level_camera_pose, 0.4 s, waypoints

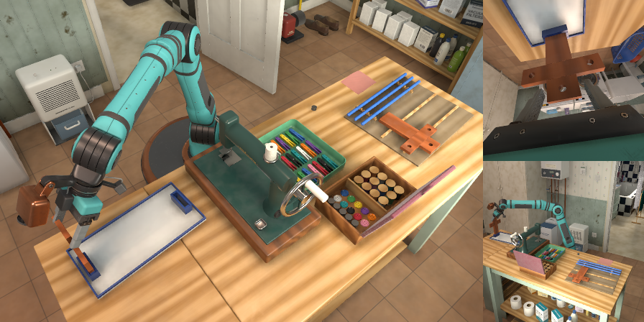R -403 786 443, -45 80 -40, 67 0 -74, 76. Camera 996, 0 77 64, 100 0 0
R399697361455580460567500426076

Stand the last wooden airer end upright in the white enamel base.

R416682373461583460576504435069
